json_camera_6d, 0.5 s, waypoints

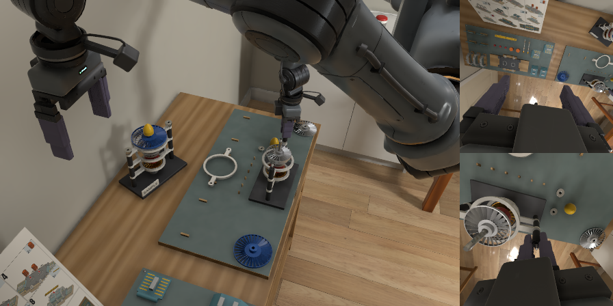R 178 -68 1364, -2 73 68, -10 -68 73, 14. L -221 -37 646, -3 73 68, 32 -64 70, 94. Base. Camera 1042, 3 -73 -68
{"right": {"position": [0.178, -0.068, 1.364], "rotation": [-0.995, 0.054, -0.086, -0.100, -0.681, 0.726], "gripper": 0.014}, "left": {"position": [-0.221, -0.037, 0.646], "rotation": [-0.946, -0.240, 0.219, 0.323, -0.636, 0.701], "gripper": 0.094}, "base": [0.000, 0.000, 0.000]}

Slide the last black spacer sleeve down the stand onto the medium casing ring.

{"right": {"position": [0.179, -0.064, 1.368], "rotation": [-0.994, 0.058, -0.092, -0.107, -0.679, 0.727], "gripper": 0.026}, "left": {"position": [-0.221, -0.037, 0.646], "rotation": [-0.946, -0.240, 0.219, 0.323, -0.636, 0.701], "gripper": 0.094}, "base": [0.000, 0.000, 0.000]}
